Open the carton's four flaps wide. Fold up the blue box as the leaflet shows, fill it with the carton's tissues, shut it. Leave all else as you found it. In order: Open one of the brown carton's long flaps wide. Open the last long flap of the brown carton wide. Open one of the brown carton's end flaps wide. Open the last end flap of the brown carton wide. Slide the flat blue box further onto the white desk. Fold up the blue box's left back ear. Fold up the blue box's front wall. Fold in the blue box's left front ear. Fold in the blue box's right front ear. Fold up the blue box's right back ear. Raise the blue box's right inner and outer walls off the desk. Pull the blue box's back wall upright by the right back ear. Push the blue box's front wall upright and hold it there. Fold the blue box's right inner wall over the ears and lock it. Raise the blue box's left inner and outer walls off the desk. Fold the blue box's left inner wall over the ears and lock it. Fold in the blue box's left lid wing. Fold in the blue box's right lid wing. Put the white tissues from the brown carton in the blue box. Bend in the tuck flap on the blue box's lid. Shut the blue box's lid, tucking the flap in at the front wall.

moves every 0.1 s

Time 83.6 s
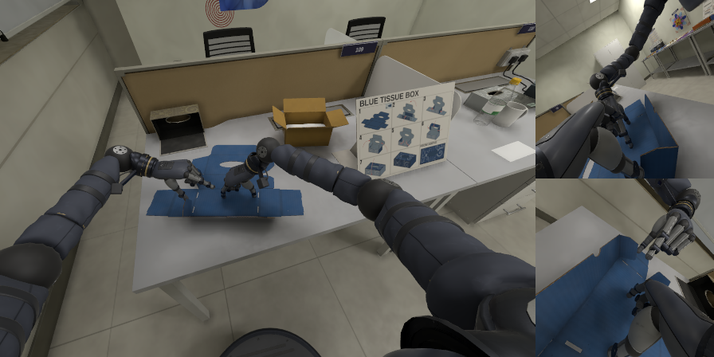C547 R476647366500600501400500497062t511494623i513599624m506544573r490541565l478540558e562593321 L447628356547588496412547494062t515506625i515401625m506456574r490460566l479461559e400590283 E488548

R500515498 L497501500 B500500497
R498515497499499499500 L496502499500499500500 B500500492
R498515496 L495502499 B501500488
R498515496498499498500 L493502498499498500500 B501500485
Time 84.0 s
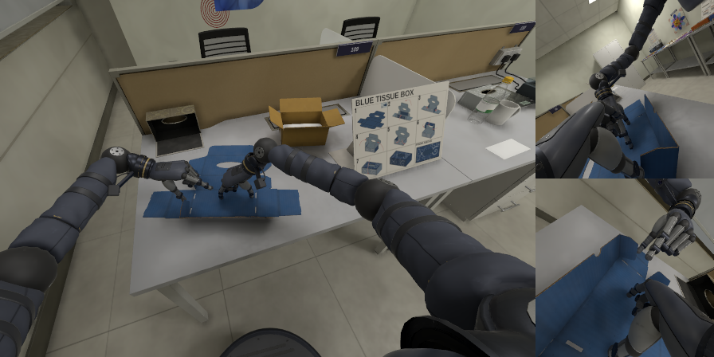C547 R474647365500600502400500496061t511496624i514600624m506544573r490541565l478540558e560592322 L445628355547588496412547493062t515506625i515401625m506456574r490460566l479461559e399591281 E488548

R497515496498499499500 L492501497499498500500 B501500481
R496515496499498500500t504500501 L491501496500498500500 B501500479
R493515495499497500500 L488500495500497500500 B501500478
R490516495499497500500 L485501493500497500500e485499485 B502500478
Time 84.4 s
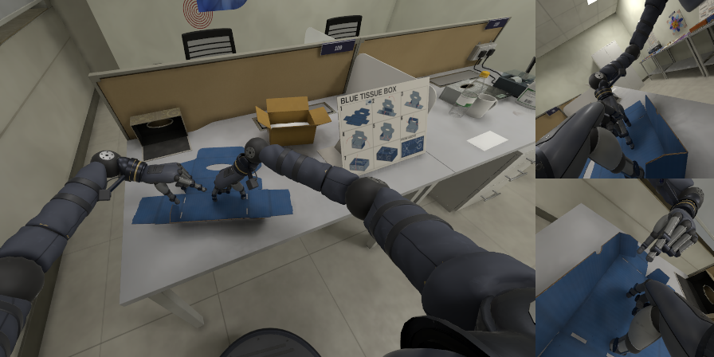C547 R468647363502600501400502492052t511504625i514599624m506544573r490541565l478540558e555592323 L441628352547588498412547490062t515506625i515401625m506456574r490460566l479461559e394592277 E488548

R488516494498497501500 L482502491500496500500 B502500478
R488516494498497501500e487503498 L482502491499496500500 B502500478
R489516495499496501500 L484501492499496500500 B501500480
R490516495499496501500 L485501492500496500500 B501500483
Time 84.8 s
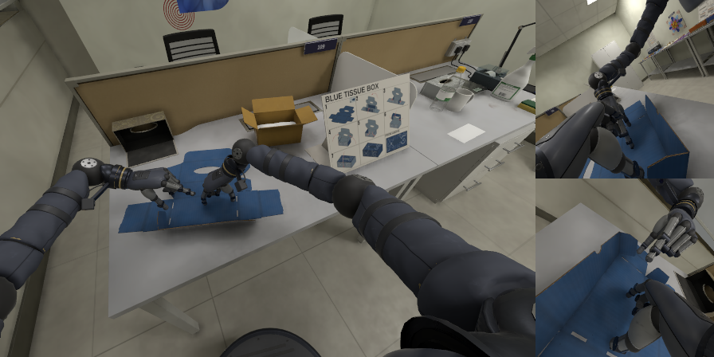C547 R460647360502600501401502486051t512505625i515598625m506544573r490541565l478540558e547590323 L433628348547588501413547484062t515506625i515401625m506456574r490460566l479461559e388592270 E488548

R491517495499497501500 L485501492500497500500 B501500486
R491517495498497501500 L485502492499497500500 B501500489
R493517495 L488502494499497500500 B501500493
R495517496499498500500 L490502496
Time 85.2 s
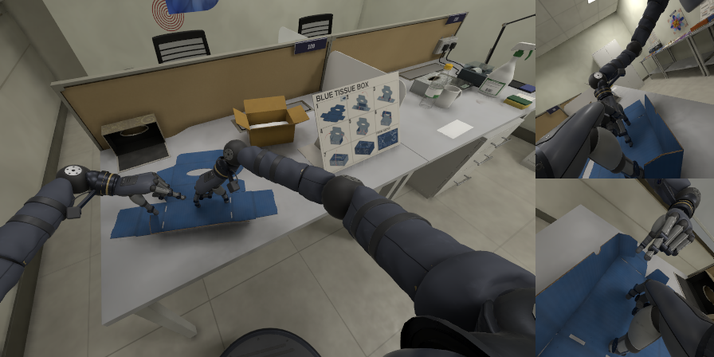C547 R454647358500600501402500482053t512501625i514594625m506544573r490541565l478540558e542590322 L427628344547588503414546480062t515506625i515401625m506456574r490460566l479461559e384592264 E488548

R495517496 L491501497500498500500
R495517496499498499500 L493501498
L494502499
R498516497
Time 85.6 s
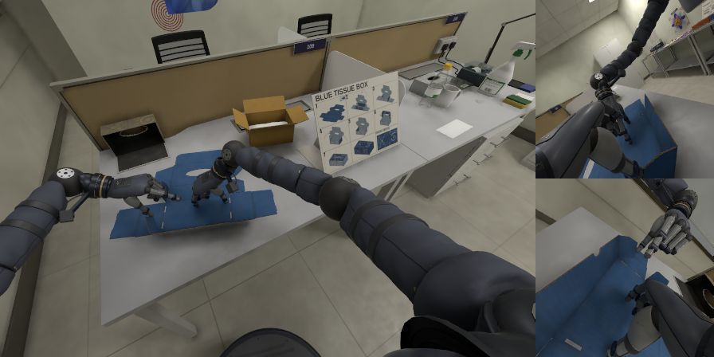C547 R452647358498600501402498480056t513495624i513588626m506544573r490541565l478540558e540591321 L424628342547588504414546479062t515506625i515401625m506456574r490460566l479461559e382592262 E488548

R498516497
hold
hold
R498485501500500500500 L498490502t500499500i500502500
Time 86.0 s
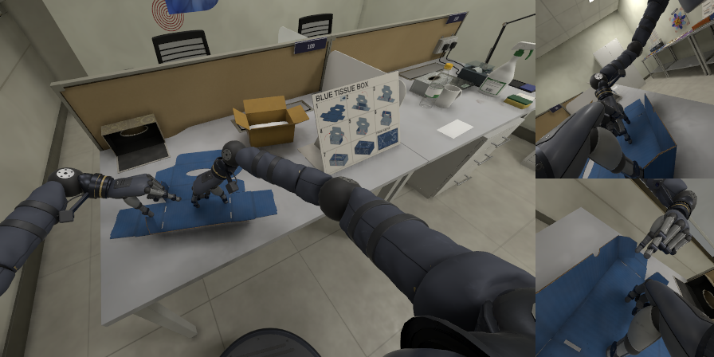C547 R452647358498600501402498480057t513494624i514590626m506544573r490541565l478540558e540591321 L425628342547588504414546479062t515506625i515401625m506456574r490460566l479461559e382591262 E488548

R499467501i502510500l501499501 L499480502500500501500t500496500i500505500
R500450500t501500500i501504500m500500501r500500501 L502478503501499506500
R507451492500501501500t500498500i500503500l500500501 L508483505503498511500t500497500i500503500
R518465480501501506500t500498500i500502500e540498504 L511492507504498515500i500502500
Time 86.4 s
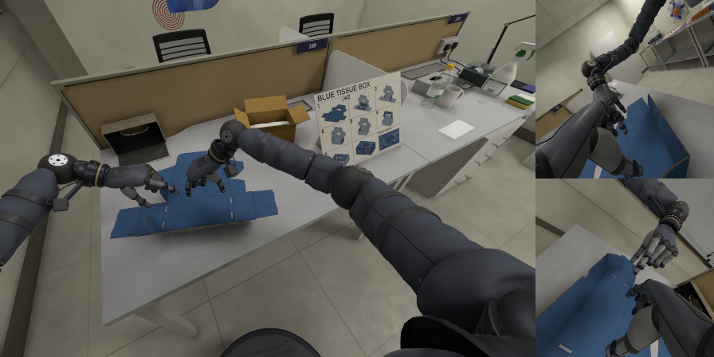C547 R454627355495600501402495481061t515495624i515599625m506544574r490541566l479539559e546586324 L426620344536593507410537479055t515501625i515407626m506456574r490460566l479461559e380588261 E488548

R528487466501501511500 L511500508504498516500t501490501i501511501m500500498r500500498l500500499
R534503457501502513500 L510504508504498517500t500498500i500503500m501500500r499500500l501500500
R534509454500502514500 L510505508504497517500t500490500i500510500m500500498r500500498l500500499
R533511453500501515500 L510506507504497517500t500504499i500493499m500500501r500500501l500500501
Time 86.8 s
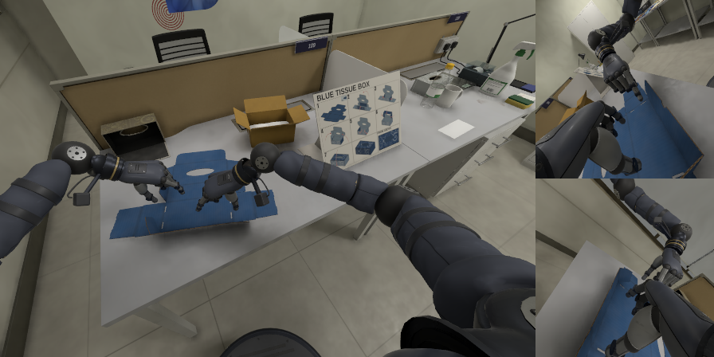C547 R467628337476597504404477483062t515494625i515599625m506544574r490541566l478539560e572594318 L429622348512598513404514477042t515493625i515416626m506456572r490460565l479461559e379584263 E488548

R531512458499501514500 L509509507504497516500
R522513477493501512500 L506520506503498512500m500500502
R512515499487500510500 L504531504502499507500i500498500e504505502
R504518515489500509500 L501538502501500503500
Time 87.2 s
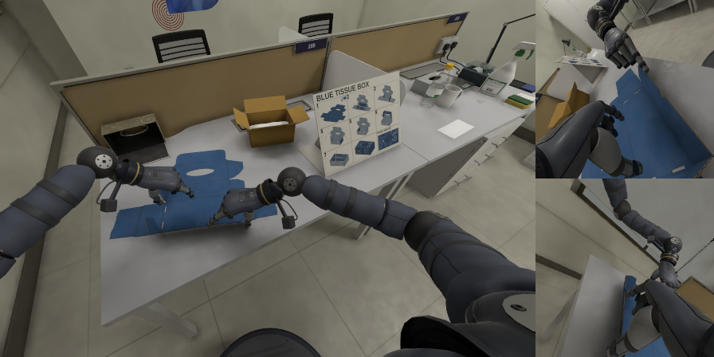C547 R474633330460591494409459488062t515494625i515599625m506544574r490541566l478539560e586602306 L431632350496599517403500475053t515500624i515407625m506456574r490460566l479461560e381584266 E488548

R500518518494500509500 L499537501
R499512511 L500532499
R500504504499500502500 L501525499
L500518499
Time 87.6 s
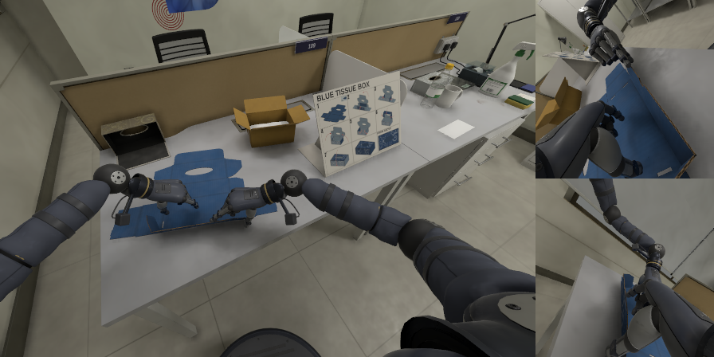C547 R474637334453588490413453490062t515494625i515599625m506544574r490541566l478539560e584606304 L431645350496598517403500475053t515500624i515407625m506456574r490460566l479461560e383589265 E488548

L499514500
L500512500
L500511500
L499512499
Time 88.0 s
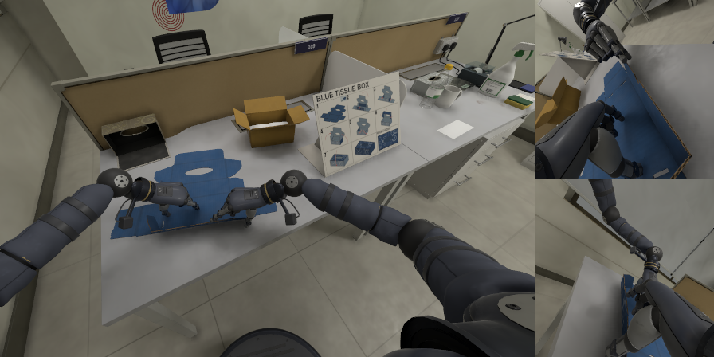C547 R474637335453588491413453490062t515494625i515599625m506544574r490541566l478539560e584606304 L431647351496598518403501475054t515501624i515408625m506456574r490460566l479461560e384591266 E488548

L499512500t500498500
hold
Li501498500
Lt500497501
Lt501496501
R499501503
R499502504 Lt500496501
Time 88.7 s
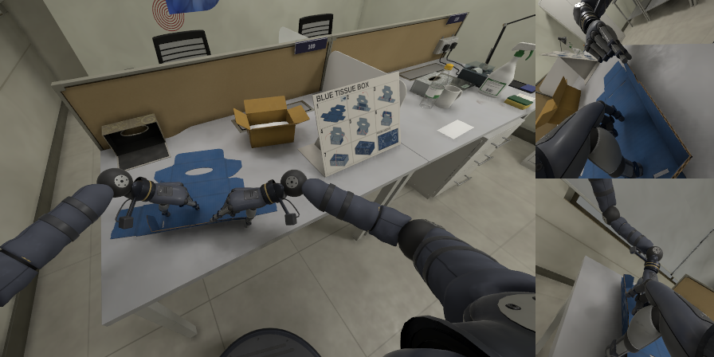C547 R474637335454588491412453490062t515494625i515599625m506544574r490541566l478539560e584606304 L431647351496598518403501475054t515501624i515408625m506456574r490460566l479461560e384591266 E488548

Lt500495501
hold
Li501497500
Lt500495501
R499500505 Lt500494501
R500498513500498499500 Lt500497501i500498500
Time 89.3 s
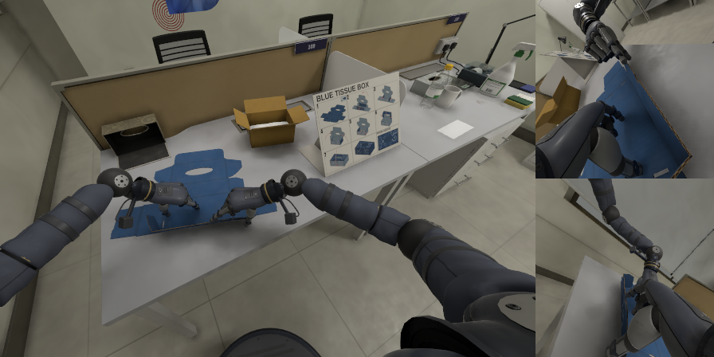C547 R474637335454588491413453490062t515494625i515599625m506544574r490541566l478539560e584606305 L431647351496598518403500475054t515501625i515407626m506456574r490460566l479461560e384591266 E488548

R500497519 Lt500494500i500504500m500500499r500500499l500500499
R499496518 Lt500489501i500510501m500500497r500500497l500500497
R497496518 Lt501481500i501517500l501500497
R493496526e485493513 Lt501482501m500500497r500500497
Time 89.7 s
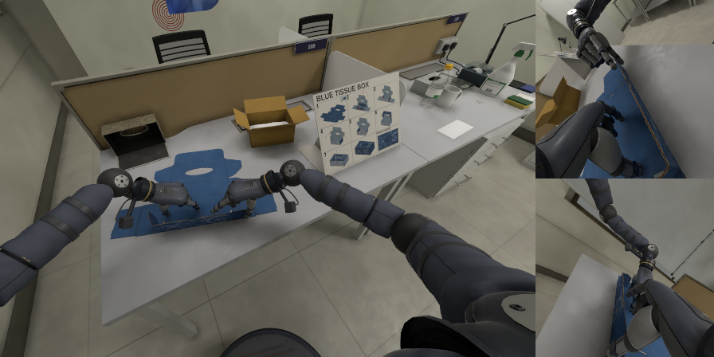C547 R473635342454588490412453488062t515495625i515599625m506544574r490541566l478539560e580605308 L431647351496598518403501475053t514501624i514409626m506456572r490460564l479461557e384591266 E488548

R490498530 Lt501485501i501513501m500500497r500500497l501499498
R486499526 Lt501491501i501505501m500500497r500500497l501499498
R483500519499500500500 Lt501494500i501501500m500500497r500500497l500500498
R480500514497499500500 Lt502497500i501499500m500500497r500500497l500500498
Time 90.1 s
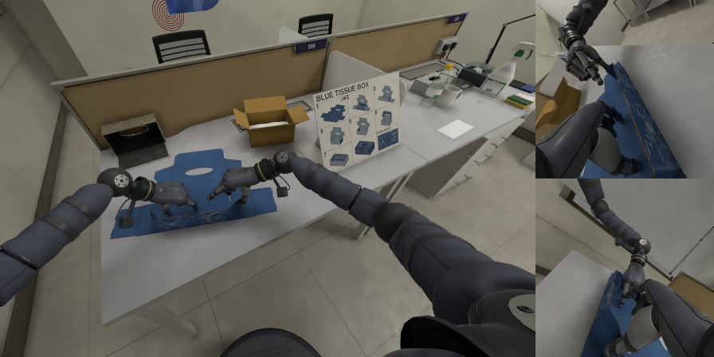C547 R468634352454588489412453488062t516494625i515599625m506544574r490541566l478539560e571602313 L432646351496598518403501475046t514496625i514413626m506456568r490460560l479460555e384591266 E488548

R478499510496500499500 Lt502499500i501498500r500499498l500499498
R477498503496500499500 Lt502500500i501497500r500498500l500499500
R477497496496500499500 Lt501501500m500500502r500499502l500500502
R478497489495500499500t499500500 Li500496500m500500503r500500503l500501503
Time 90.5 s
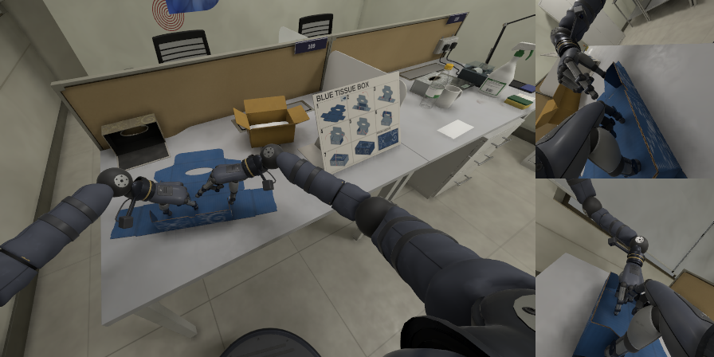C547 R459632353455588484412453490063t515494624i515599625m506544574r490541566l478539560e561601316 L431646351496598518403501475047t514496624i515413626m506456567r490459560l478459554e384591266 E488548

R481498483496501499500t499501500 Lt501502500m500500504r500500503
R486501479497500499500e501502498 Li500495500l501501502
R490505476497499499500e504504496 Li501496500m500500502r500500502
R492508477i501507499e505506495 Lm500500502l500500502
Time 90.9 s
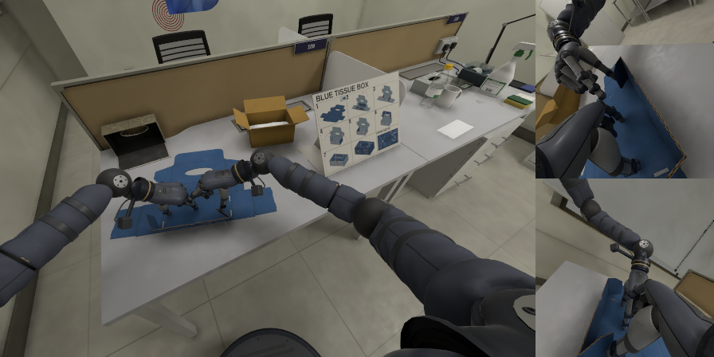C547 R453632344456587479412454493061t514494624i515596626m506544574r490541566l478539560e560602315 L431647351496598518403501475048t513497624i514410626m506456571r490459563l479461557e384591266 E488548

R496507484 Lt502502500
R499504493 Lr500500501l500500501
R501499505500500500500t501501500i500499500 Lm500500501
R503494517501500500500
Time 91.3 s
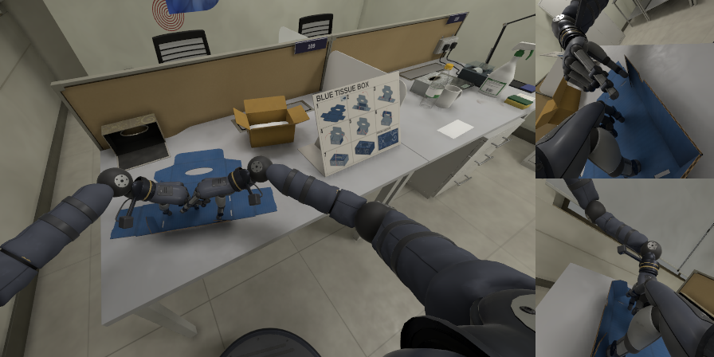C547 R453633340456588479411454493062t514495624i515600626m506544574r490541566l478539560e561603314 L432646351496598518403501475049t514497624i515410626m506456572r491459564l479461558e384591266 E488548

R507491525502500501500t502500500
R513492525503500501500t501499500
R518495521504501501500
R521496514505500500500
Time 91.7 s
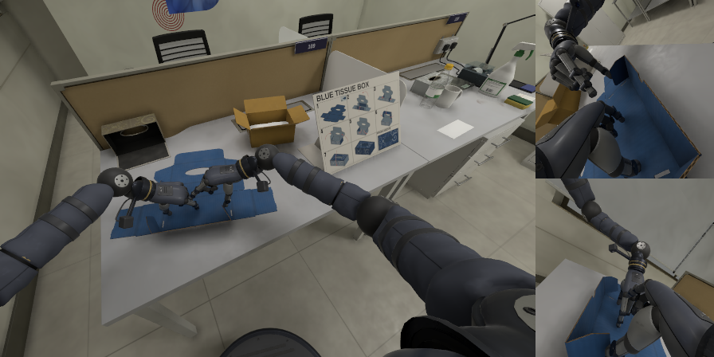C547 R458629349455588483412453491062t515494624i515599625m506544574r490541566l478539560e563601316 L432646351496598518403501475049t514497624i515410626m506456573r491459564l479461558e384591266 E488548

R517498507504500500500 Lt501502500r500500501
Li500497500
R501502502
hold
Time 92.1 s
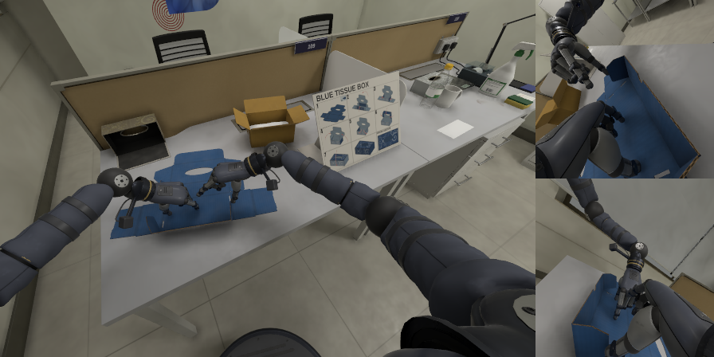C547 R463628351455588487412453489062t515494624i515599625m506544574r490541566l478539560e567600315 L432646351496598518403501475049t513497624i514410626m506456573r491459565l479461558e384591266 E488548

hold
hold
R505495503t500508500i500492500
R512489505t500511498i500488496
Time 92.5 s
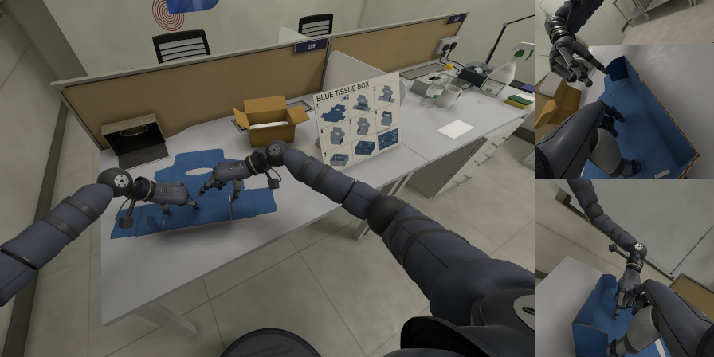C547 R464626351455588487412454489054t515499625i515593626m506544574r490541566l478539560e568600316 L432646351496598518403501475048t513497624i514410626m506456573r491459565l479461558e384591266 E488548

R515490513500503497500t500512493i500490493
R514497521501506494500t500511486i501488483e508486508
R509504526501507492500t501510485i501491486e502485510
R507510529501508490500t500504491i500497492
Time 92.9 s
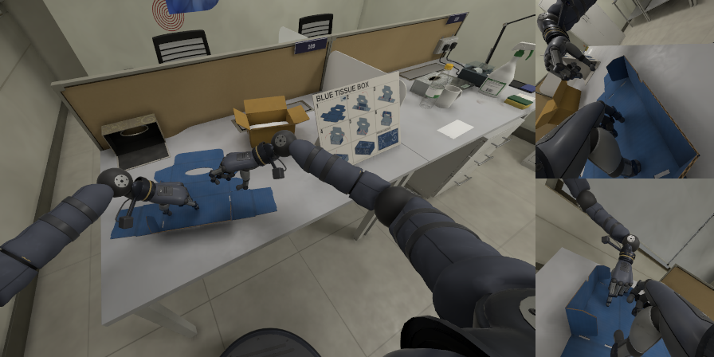C547 R470625360462592491408462496032t516514610i516578609m506544574r490541566l478539560e571595318 L432646351496598518403501475049t513497624i514410626m506456573r491459565l479461558e384591266 E488548

R505512530501509490500t500503497i500500501
R505512530501509490500t500507498i501494500m500500498r500500499l500500498
R505511530501509490500t500502500i500497499m500499500r500499500l501500500
R505511530501509490500t500505499i501494497m500500498r500500498l501500499
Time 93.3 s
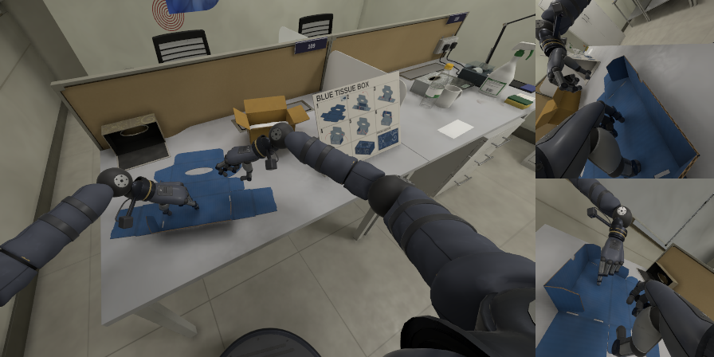C547 R473630372475597497403476508025t516518608i516575608m506543573r490540565l479539559e567590322 L432646351496598518403501475048t513497624i514410626m506456573r491459565l479461558e384591266 E488548

R505512530502509490500t500498499i500503499m500500501r500500501l500500501
R504513529502508490500
R504516527502508492500
R503519522501507493500
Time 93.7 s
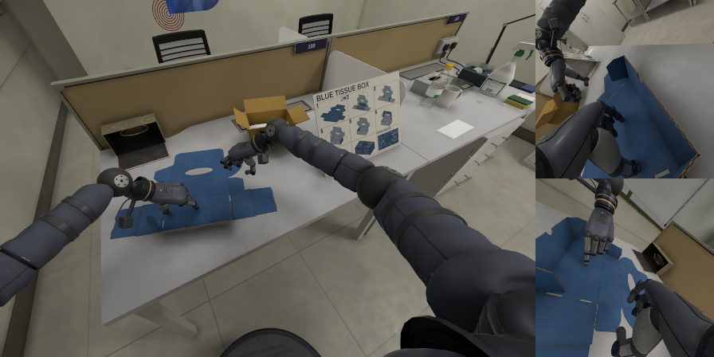C547 R476636384488599501403488520028t516517607i516577608m506544574r490540566l478539559e561586325 L432646351496598518403501475048t513497624i514410626m506456573r491459565l479461558e384591266 E488548

R502522515501504495500
R500523508
R500523503500501499500
R499519502
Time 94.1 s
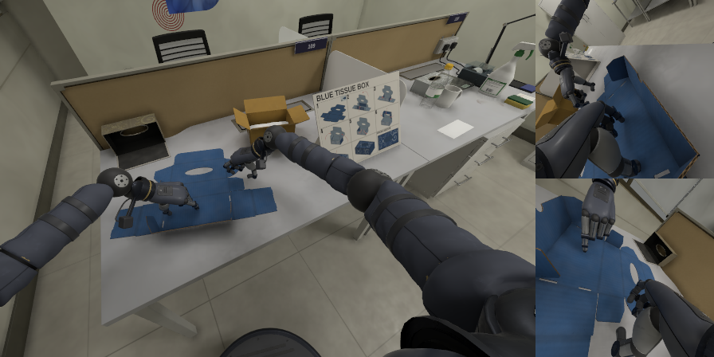C547 R477644386491600502403491523028t516517607i516577608m506544574r490540566l478539559e555588324 L432646351496598518403501475048t513497624i514410626m506456573r491459565l479461558e384591266 E488548

R499512501
hold
hold
R498508502500500499500
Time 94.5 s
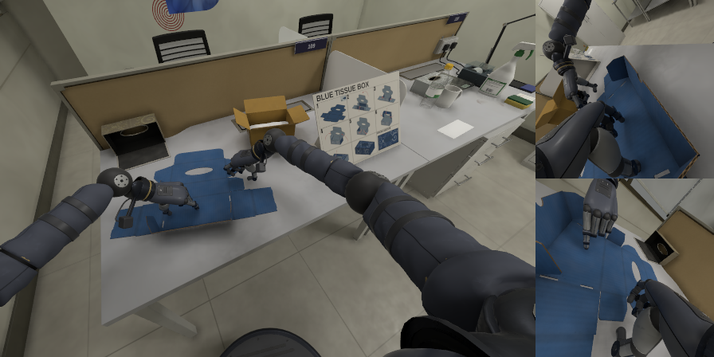C547 R476646386492600502403491523028t516517607i516577608m506544574r490540566l478539559e555589324 L432646351496598518403501475048t513497624i514410626m506456573r491459565l479461558e384591266 E488548

R495514501500500498500
R494514500
R495510501
R494506501
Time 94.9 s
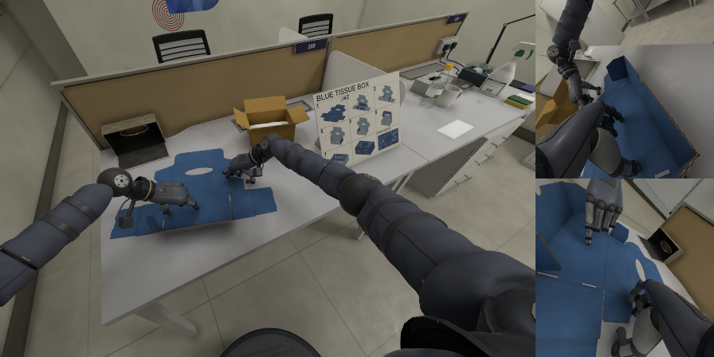C547 R475651386493600502403493522028t516517607i516577608m506544574r490540566l478539559e551590323 L432646351496598518403501475048t513497624i514410626m506456573r491459565l479461558e384591266 E488548

R492503500
R492503499
R493503500t500499500
R495503501
